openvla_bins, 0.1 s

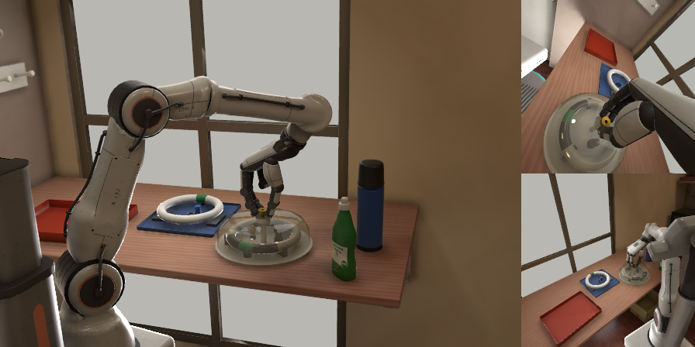R 5 88 1523, 3 95 31, -80 -16 57, 18, tips 22 45 177, 34 84 179, 9 83 178, -15 61 79, -31 60 72. Base. Camera 1433, -3 -95 -31

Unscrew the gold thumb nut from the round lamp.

128 128 128 128 160 138 39 128 127 128 128 129 128 128 129 128 128 128 128 128 128 128 128 128 128
